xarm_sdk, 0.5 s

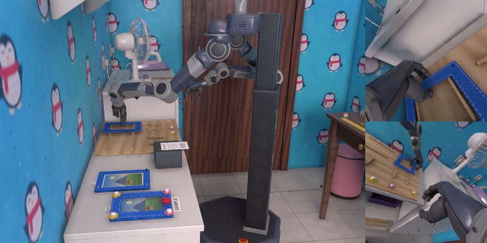R 289 -71 133, 25 4 -97, 95 16 25, 31, tips 15 24 124, 24 70 126, 6 69 125, -10 40 66, -21 39 60. L 631 102 27, 0 0 -100, -42 91 0, 36, tips 15 -21 124, 24 -72 126, 6 -72 125, -10 -40 66, -22 -39 59. Base. Camera -254 1665 640, 31 -89 -33, -95 -32 0
right.set_servo_cartesian([289.0, -71.3, 133.3, 165.4, -0.1, 99.8])
right.set_gripper_position(270)
right.move_thumb(15.0, 24.1, 124.1)
right.move_index(24.0, 69.7, 125.6)
right.move_middle(6.2, 69.5, 125.2)
right.move_ring(-9.8, 40.0, 66.1)
right.move_little(-21.3, 39.0, 59.7)
left.set_servo_cartesian([631.4, 101.9, 27.0, -179.9, 0.2, -155.0])
left.set_gripper_position(320)
left.move_thumb(14.9, -20.6, 124.0)
left.move_index(23.8, -71.6, 125.5)
left.move_middle(6.2, -71.8, 125.4)
left.move_ring(-9.6, -40.1, 65.6)
left.move_little(-21.6, -39.1, 59.3)
base.move(0.0, 0.0, 0.0)

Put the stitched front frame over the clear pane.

right.set_servo_cartesian([288.8, -71.2, 133.4, 165.3, -0.1, 99.8])
right.move_thumb(15.2, 23.9, 124.4)
right.move_middle(6.2, 69.6, 125.3)
right.move_ring(-10.6, 40.0, 66.2)
right.move_little(-20.6, 39.1, 59.7)
left.set_servo_cartesian([631.1, 101.3, 25.8, -179.9, 0.3, -154.9])
left.set_gripper_position(127)
left.move_thumb(15.4, -28.8, 122.8)
left.move_index(23.5, -63.2, 124.4)
left.move_middle(6.2, -65.0, 124.2)
left.move_ring(-9.6, -40.0, 64.6)
left.move_little(-21.0, -39.1, 58.3)
base.move(0.1, -0.1, 0.0)
